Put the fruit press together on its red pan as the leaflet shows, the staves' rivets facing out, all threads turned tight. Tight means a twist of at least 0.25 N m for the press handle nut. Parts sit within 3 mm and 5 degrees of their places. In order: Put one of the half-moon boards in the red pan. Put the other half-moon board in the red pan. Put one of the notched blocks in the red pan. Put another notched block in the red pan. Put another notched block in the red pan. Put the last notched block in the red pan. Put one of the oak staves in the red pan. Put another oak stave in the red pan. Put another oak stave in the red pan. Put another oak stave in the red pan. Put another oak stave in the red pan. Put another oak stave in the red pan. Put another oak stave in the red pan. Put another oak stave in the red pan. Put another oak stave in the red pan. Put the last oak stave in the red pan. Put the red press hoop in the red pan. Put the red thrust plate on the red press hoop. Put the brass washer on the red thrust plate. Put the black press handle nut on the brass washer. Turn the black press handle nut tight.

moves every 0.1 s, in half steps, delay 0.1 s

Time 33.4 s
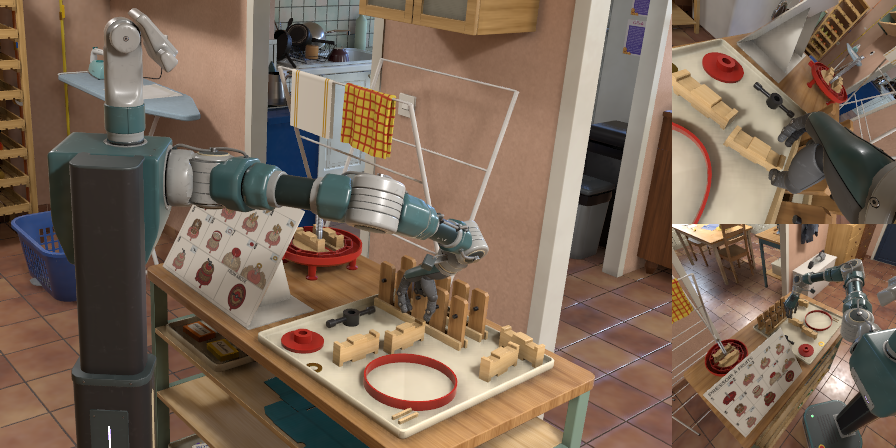C520 R555705670500600500431500572043t515517624i524576626m507576625r490540566l478539559e522621605

hold
hold
R497500501
R497500503
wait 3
R497508503t500505500i500494500m500495500
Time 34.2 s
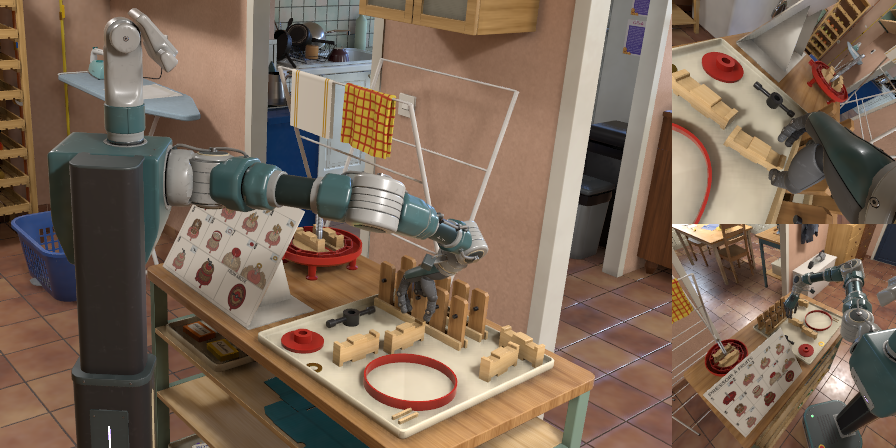C520 R555706671500600499431500573043t515517624i524576626m507576625r490540566l478539559e522621605

R494518504
R494528504t500505500i500494500m500495500
R495532502t500504500i500494500m500495500
R497530501t500504500i500494500m500495500
R498524499t500504500i500494500m500495500
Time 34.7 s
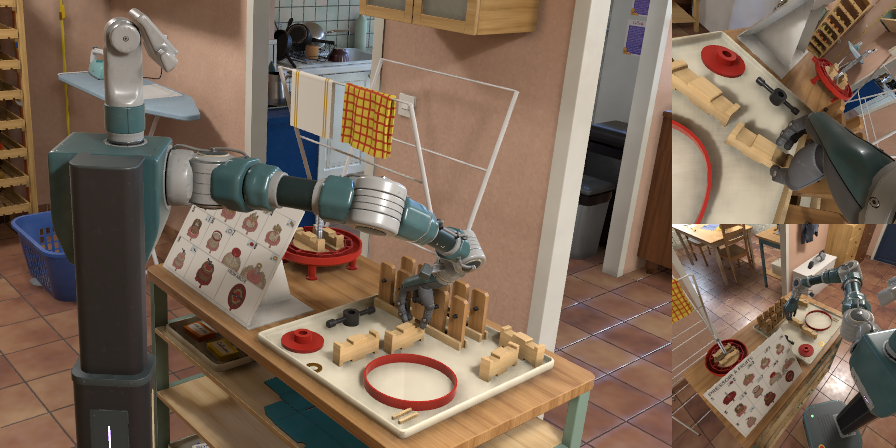C520 R555712671500600499431500573029t515524624i524567626m506568625r490540566l478539559e523623607

R497514501t500504500i500494500m500495500
R497506501t500504500i500494500m500495500
Rt499500500i500499499m500495500
Rm500495500
Rt500508498i499494498m500498499
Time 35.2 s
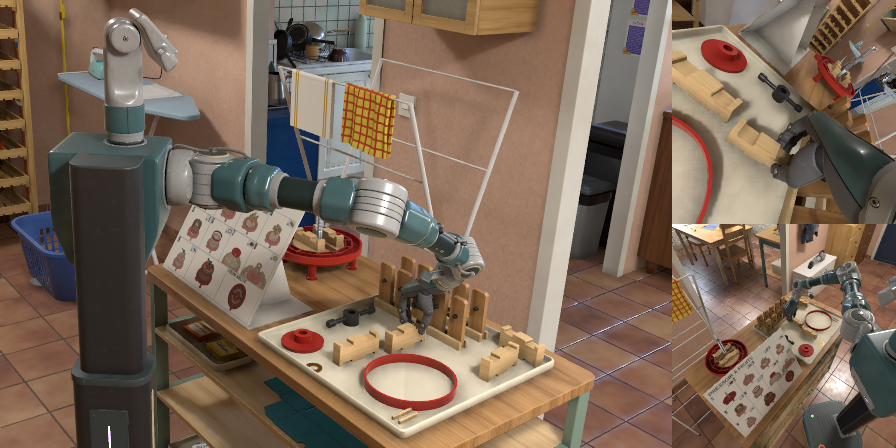C520 R555715671500600499431500573022t515525625i524562626m507562626r490540566l478539559e523625609

Rt501517496i498490498m499496497r500500497l501500497
R498498499502500501500t502522494i498488497m499493496
Rr500500497
Rr500500497l501501498
R496496500r500500497l501501498
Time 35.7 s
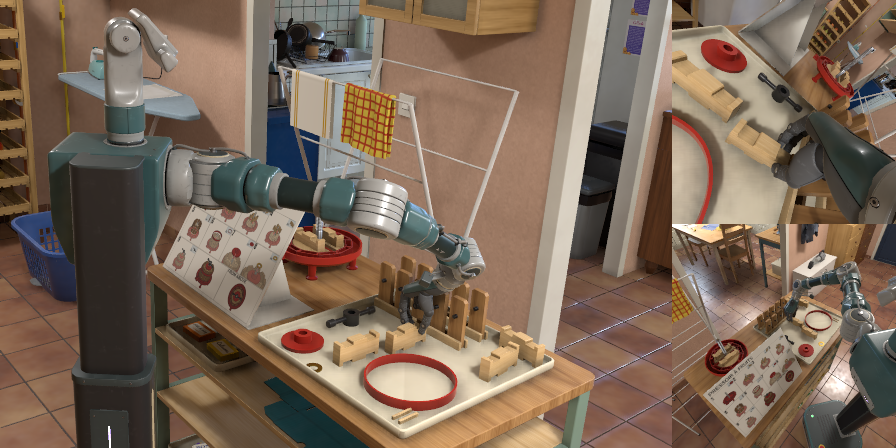C520 R555715671500600500431500573019t515527624i524561626m506561625r490540563l479539556e523625608

R496480500i498488496r500500497l500500498
R493462506r500500497l500500498
R473452528
R451454556498502499500t503520494r500501498l500501498
R431464580
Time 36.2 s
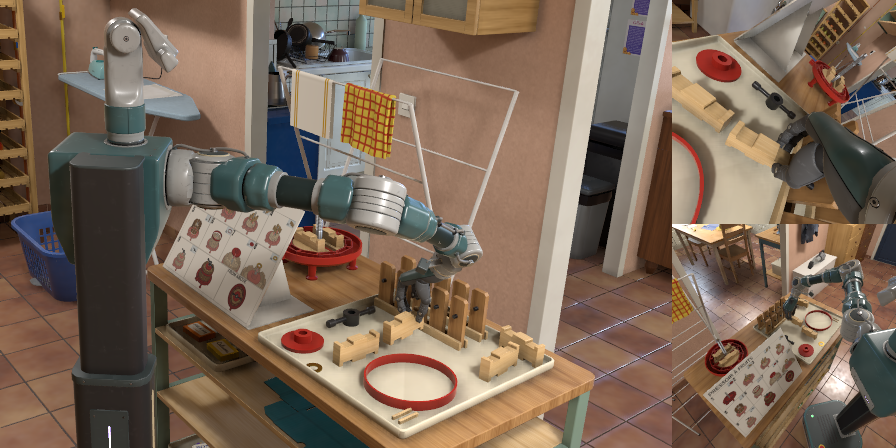C520 R552707675500600500431500573019t514527624i524561626m506561625r491540559l479540553e522622606

R420476597499502502500
R415482604499504502500r499501499l500501499
R419480605499504502500
R425478610499504502500
R434476614499504502500t504520494r500501499
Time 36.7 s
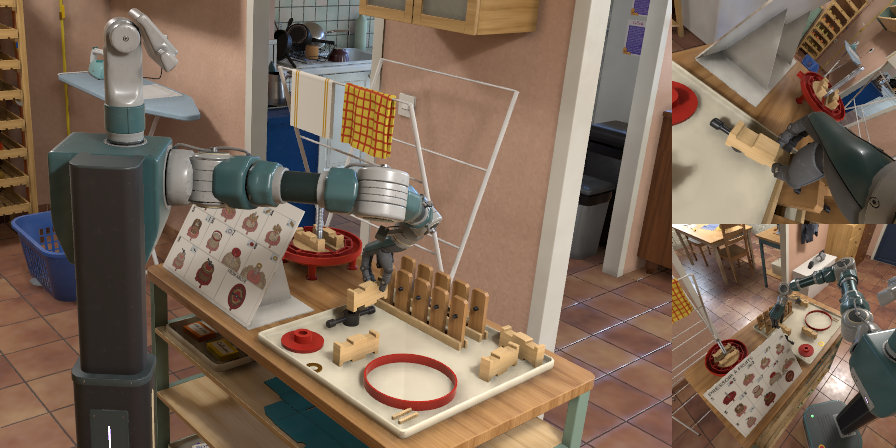C520 R531701701499600499433500575019t514527624i524561626m506561625r490541557l478542552e525620614

R446474618499506502500
R457472623499506502500
R469470625499504502500
R477468627499504502500
R483466627500504500500
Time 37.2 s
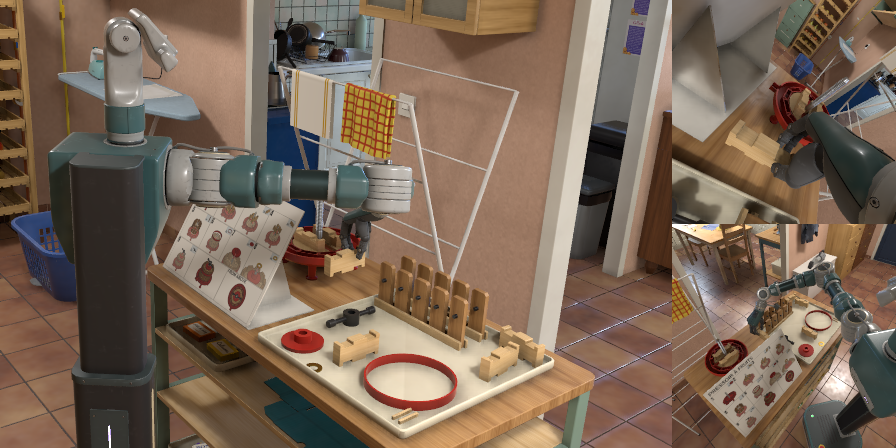C520 R520695733497600497436500577019t515527624i524561626m506561625r490542556l478542551e529624636

R488466627500504500500e487514618
R486470624500504500500e476506622
R480474619500504500500
R473486599
R470494579
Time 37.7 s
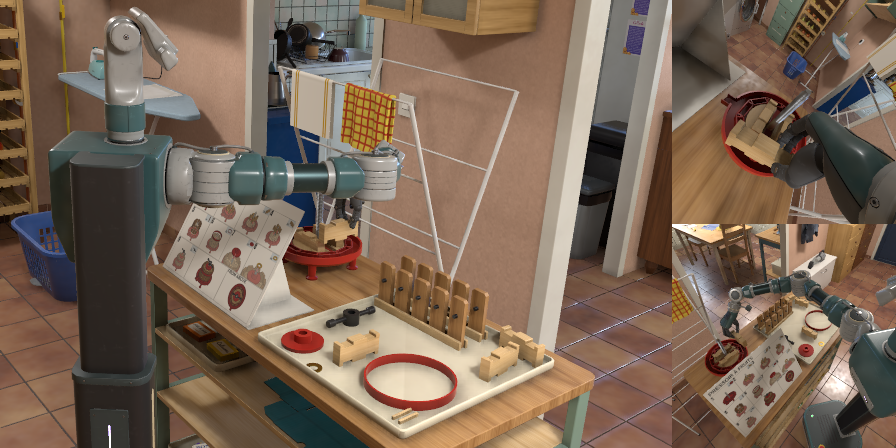C520 R515688766495600496439500579019t515527624i524561626m506561625r490542556l478542551e524628667

R473502551501502498500
R475504531
R485502511
hold
hold
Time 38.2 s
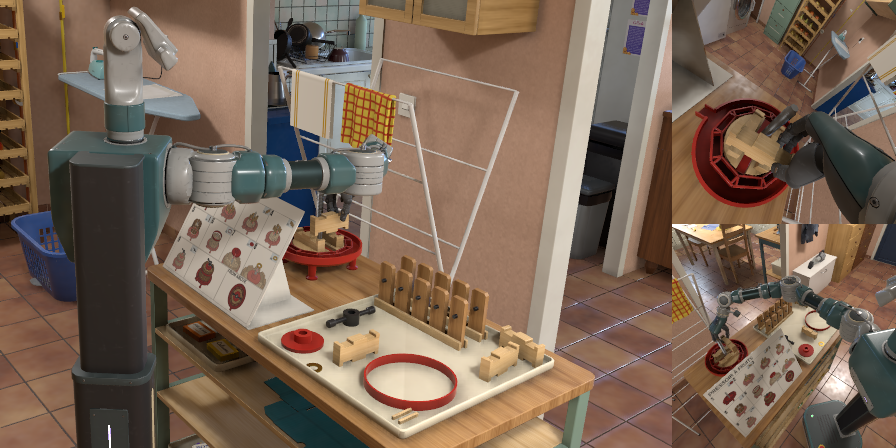C520 R510688777496600496440501580019t515527624i524561626m506561625r490542556l478542551e518629681

hold
R496498498
R496500500i498487495r500501499
R493504501
R493506501501498503500
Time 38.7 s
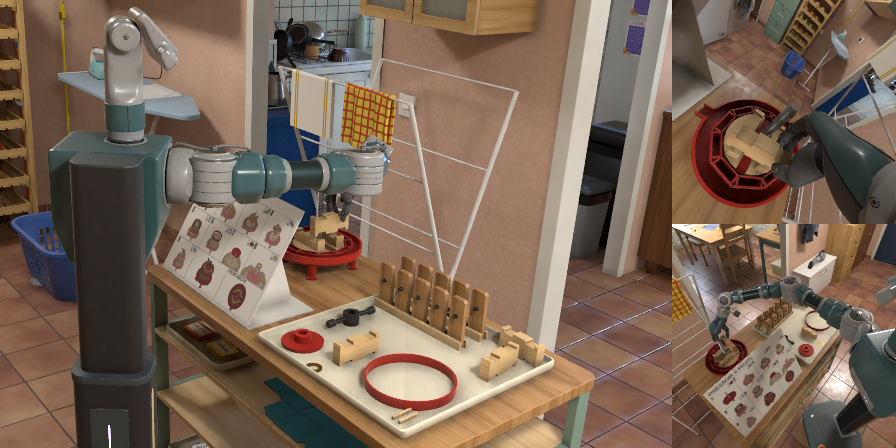C520 R510689777496600496440501580019t515527624i524561626m506561625r490542556l478542551e518629681

R493506501
R493506501
R492504503499500502500
R492506503
R493508501
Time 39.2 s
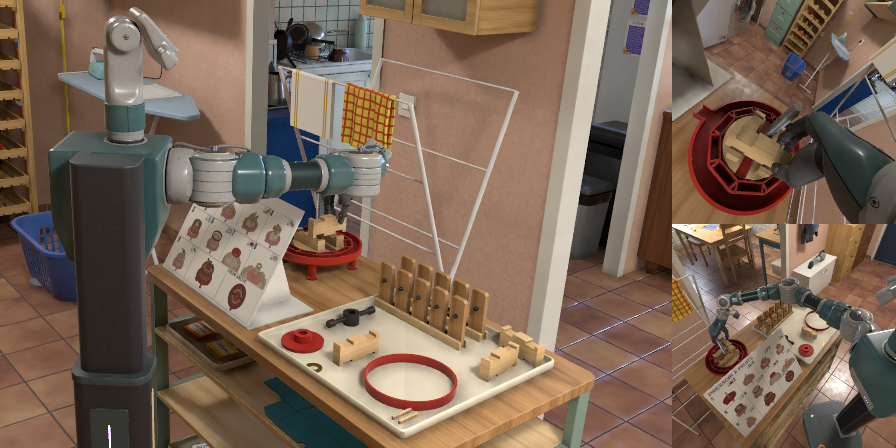C520 R509691779494600496439499579019t515527624i525561626m506561625r490543556l478542551e517631682

R494508498500498500500
R497508497m500494498
R497508497
R497508497
R497508497
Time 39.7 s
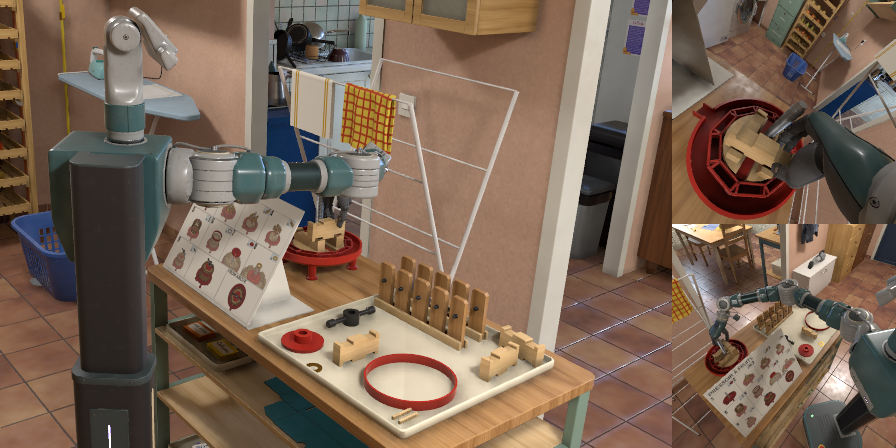C520 R508694779494600496438499579019t515527624i525561626m506561625r490543556l478542551e516632684

R499510497
R499510497
R497510497
hold
hold
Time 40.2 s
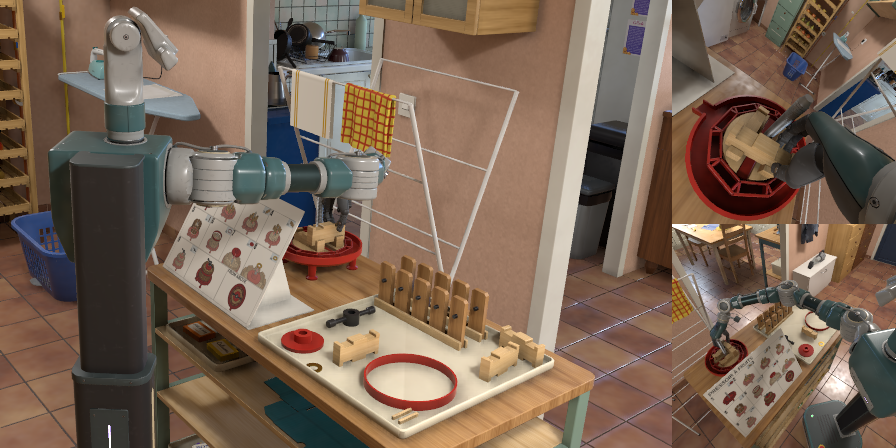C520 R508697779493600496439499579019t515527624i525560626m506561625r490543556l478542551e516633684

hold
Rt503516496i497489497m500495498
R499498497t501506499i499496499m500498499
R499496497t500499500i501500500m500501500
R496492498t500499500i501501500m500501500
R497474497t500499500i500502500m500502500
R500456494500502500500t500498500i499502500m500502500
R514440476500508500500t500496500i500506500m500506500r500500501l500500501
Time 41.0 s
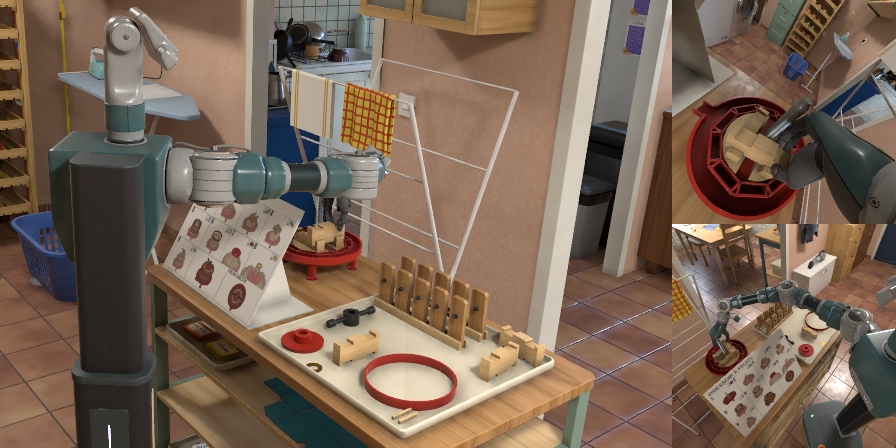C520 R508695779494600496438500579023t515525625i525563626m507563625r490543556l478542551e516633684

R531438454501514498500t500491499i500512499m500511500r500499504l501498503e531472446
R555448429503522497500t500493500i499511499m500510500r500497505l501497504e542472413
R568466411504532495500t500497500r500498506l501497504e544478393
R574476403502538494500r500499503l500499505
R571476406502540494500r500500502
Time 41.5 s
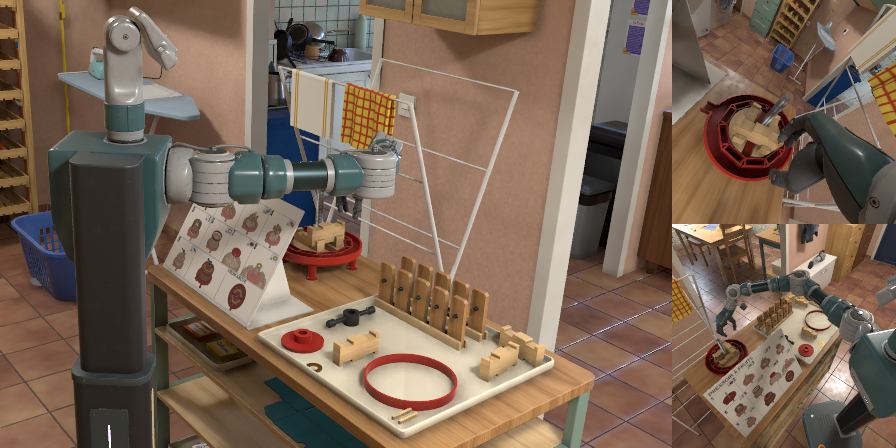C520 R519682766496600498452499588043t515517624i524575625m507575625r490540561l479539555e525626665

R569478409502542494500r500500502
R569480409500546494500r500500502
R569484409499548493500r500500502
R569488409499548491500r500500502l500500501
R568492411499548491500
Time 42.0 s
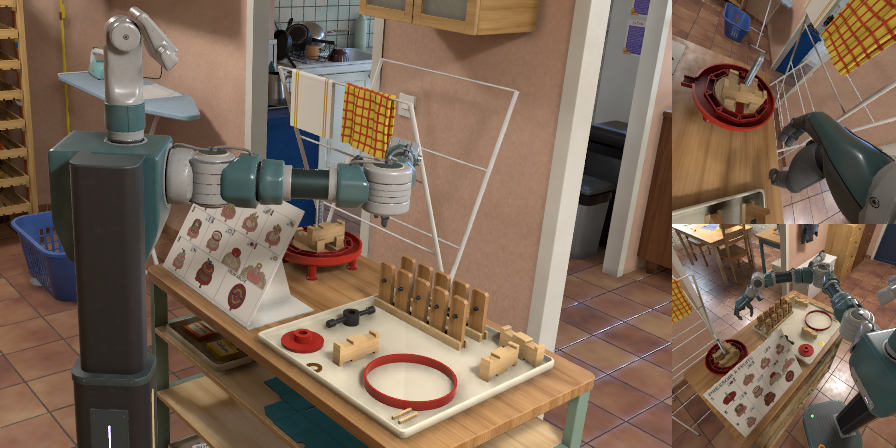C520 R539677742501600500491500600043t515518625i524576625m507575625r490540565l479539559e529624636

R568496411499548493500e491498427
R568500411499548493500e488500435
R569504414497548492500
R569508414497548492500
R570514412497548492500
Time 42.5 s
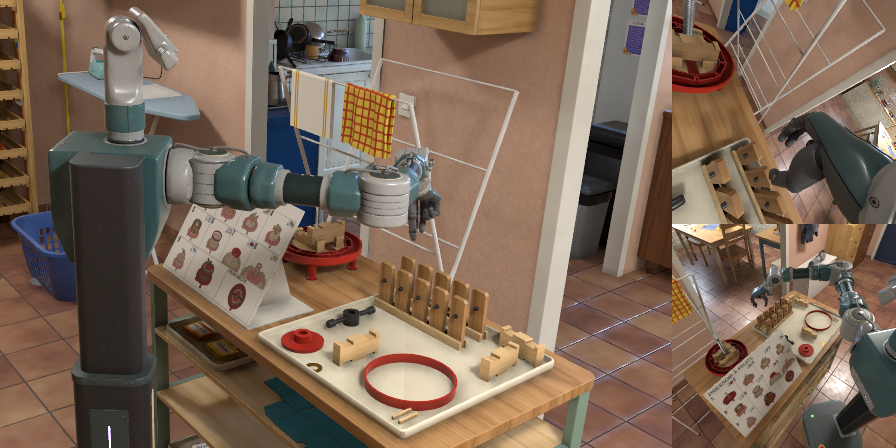C520 R559676718508600497534500594043t515518625i524576625m507575625r490540566l478539560e526623617

R570518412494546493500
R570522412494544493500e490498472
R575526412494542493500e490500477
R575532412495538496500e492500482
R577538412495532496500e496502490
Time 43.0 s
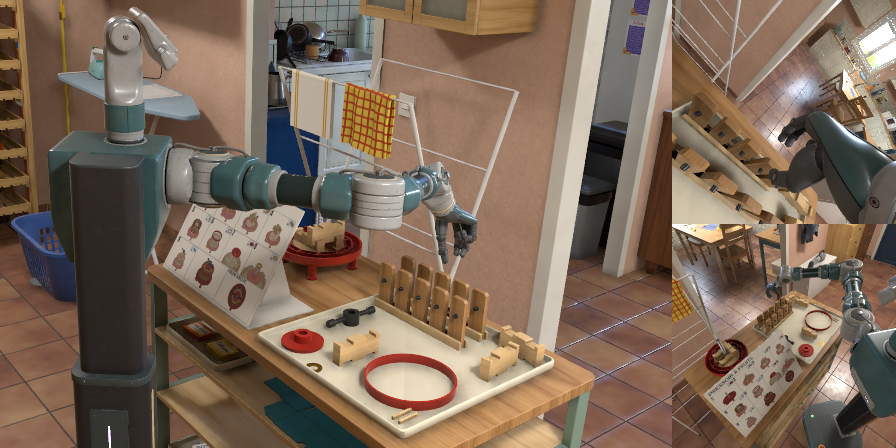C520 R578682695511599489569500572043t515518625i524576625m507575625r490540566l478539560e522621607

R580544416497526497500
R581554416497516497500
R578560424
R567560441
R553556459
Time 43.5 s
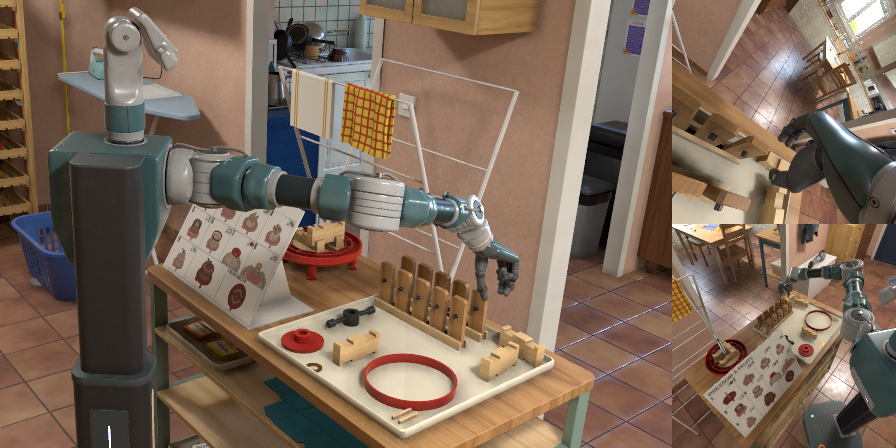C520 R600695672510598485582500557043t515518625i524576625m507575625r490540566l478539560e522622606

R536544476
R523530486
R509514495
hold
hold
